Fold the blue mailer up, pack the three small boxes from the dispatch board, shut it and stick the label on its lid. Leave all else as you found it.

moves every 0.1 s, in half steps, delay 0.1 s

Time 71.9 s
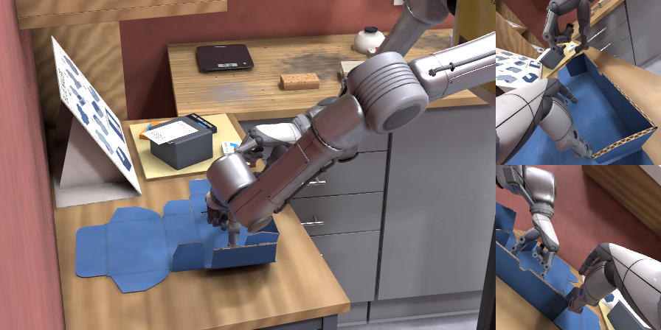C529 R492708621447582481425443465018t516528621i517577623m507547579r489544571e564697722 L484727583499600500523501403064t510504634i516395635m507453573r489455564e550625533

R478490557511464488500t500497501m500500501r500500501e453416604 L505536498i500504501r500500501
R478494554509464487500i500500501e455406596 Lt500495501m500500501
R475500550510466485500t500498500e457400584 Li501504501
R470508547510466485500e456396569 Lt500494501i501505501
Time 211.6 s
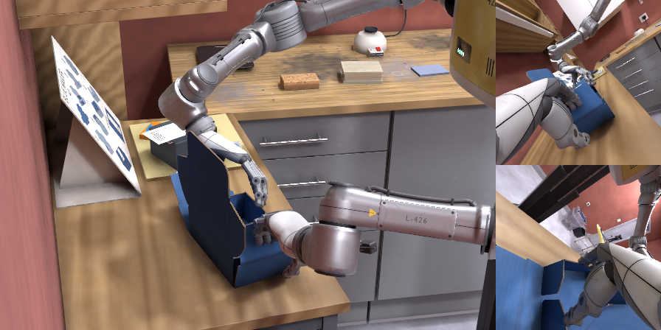C529 R485712597497590456598494482104t509493633i525615634m507615635r489613632e513646685 L510708541478588541541547422058t513486634i525412635m506411635r489411631e613658490

Ri499503498
Rm504494502
Lm500500501
hold
Rm503494502 Lt500499500i500501501r500501500
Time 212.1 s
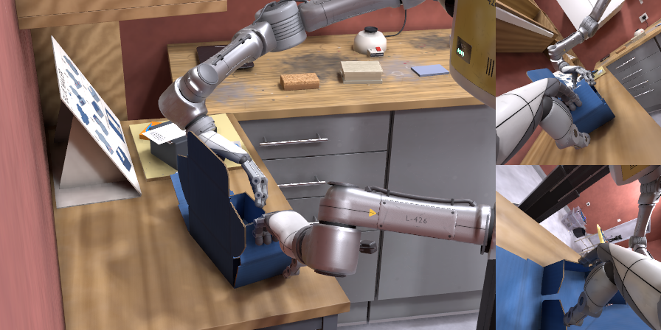C529 R485712597497590456598494483104t509493633i525615634m507614635r489613632e513646685 L510708541478588541541547422058t513486634i525412635m506412635r489411631e613658490

Rm503493502 L493500512t500497499i500502500r500502500
L486498526t500492499i500504500m500502500r500503500e480498507
Rm503493503 L483500536t501486498i499508499m500505499e475498509
Ri500504498 L482502538t501482497i499511499m500507499r500503500
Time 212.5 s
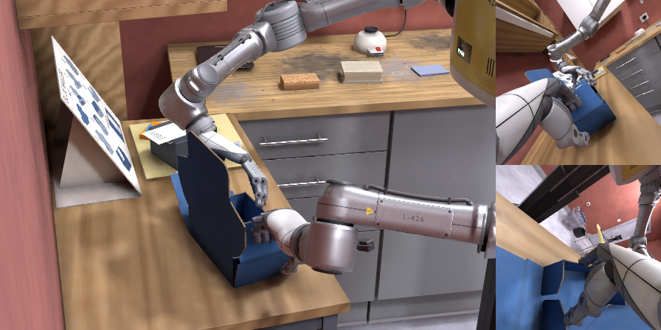C529 R485712597497590456598494483104t509493633i524615634m507614635r489613632e513646685 L508707544478588541541547422050t513481634i525416635m506414635r489414631e610658491

L482506538t499504501i500499500m500501500r500502500
Ri501504498 L482508533t498509502i501496501m500500501r500503500
L485512533m500498501r500501500
Rm503493502 L486514531t500502500m500500501r500502500
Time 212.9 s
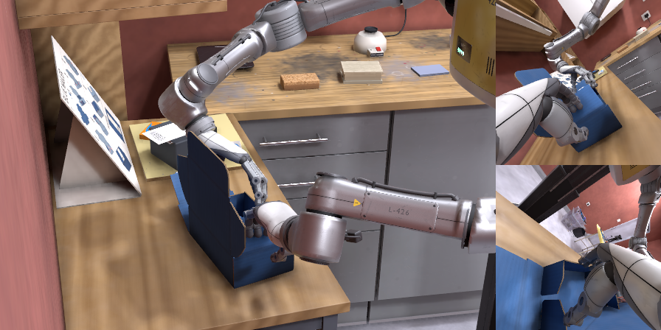C529 R485712597498590456598494483104t509493633i525615634m507614635r489613632e513646685 L504709552479588542541547422044t514480634i525419635m506418635r489417631e606660494

L487516527
L489518524t500498500i500501500r500501500
L490518515492500498500m500500501r500503500
Rm503492503 L491514509483500493500t501492499i500505499m500502499r500505500
